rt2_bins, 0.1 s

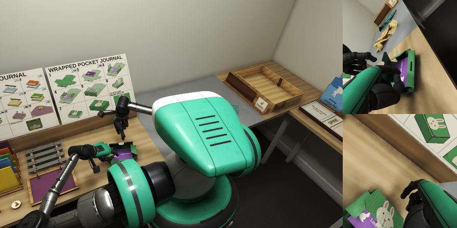R 529 59 100, -42 1 -91, 91 -4 -42, 43, tips 15 7 120, 15 86 119, 7 44 74, -10 40 66, -21 39 59. L 444 174 59, 22 -3 -98, -23 97 -8, 0, tips 32 -78 95, 29 -110 122, 5 -40 64, -10 -38 59, -22 -38 54. Base. Camera -315 336 1066, 61 -42 -67, -49 -87 10

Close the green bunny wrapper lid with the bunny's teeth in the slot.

0 133 127 126 129 132 129 152 128 125 124 128 133 128 127 128 129 128 128 129 128 128 128 125 127 130 130 120 124 255 128 128 128 128 128 128 128 128 128 128 128 128 128 128 128 128 128 128
